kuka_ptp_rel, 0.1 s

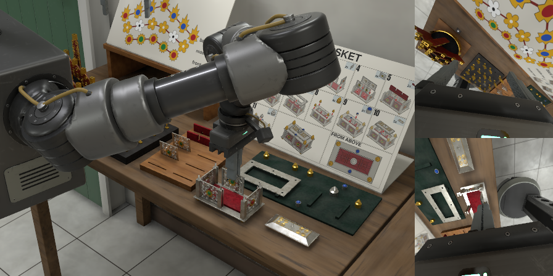R joints 119 40 -119 130 -69 10 73, 420 -273 119, 0 0 -100, -97 -23 0, 1. L joints 143 26 -143 95 -62 44 -173, 535 318 288, 0 0 -100, 64 -77 0, 110. Torso joints 620. Base. Camera -223 -975 788, 54 66 -52, 78 -63 1

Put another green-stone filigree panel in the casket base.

R: PTP_REL {A1 -0.38, A2 -0.10, A3 -0.06, A4 -0.12, A5 0.10, A6 -0.37, A7 -0.03}
R: GRIP(0.3)
